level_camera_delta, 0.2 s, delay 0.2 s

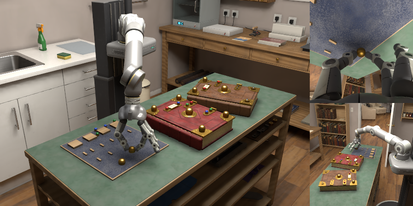R -91 694 1095, -2 97 -26, 100 0 -9, 21, tips 0 -24 175, 30 99 175, 0 20 177, -30 104 172. Base. Camera 1616, 0 42 91, 100 0 0

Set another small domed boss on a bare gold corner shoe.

R502494501500499500484t500516494i500498501m500476490r500493503 B500500500
